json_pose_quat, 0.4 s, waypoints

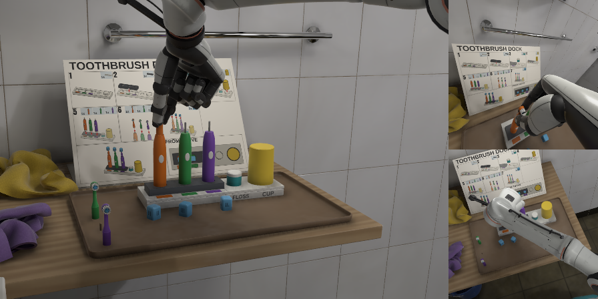R 689 152 983, 31 19 -93, 50 -87 -2, 0, tips 22 52 176, 23 77 178, 9 63 90, -14 61 80, -31 59 73. Camera -197 671 1190, 77 -58 -26, -60 -80 3
{"arm": {"position": [0.689, 0.152, 0.983], "rotation": [0.056, -0.950, -0.251, -0.176], "gripper": 0.000, "thumb": [0.022, 0.052, 0.176], "index": [0.023, 0.077, 0.178], "middle": [0.009, 0.063, 0.090], "ring": [-0.014, 0.061, 0.080], "little": [-0.031, 0.059, 0.073]}}

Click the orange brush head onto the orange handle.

{"arm": {"position": [0.690, 0.151, 0.982], "rotation": [0.056, -0.950, -0.250, -0.176], "thumb": [0.023, 0.062, 0.173], "index": [0.025, 0.067, 0.175], "ring": [-0.014, 0.061, 0.079]}}
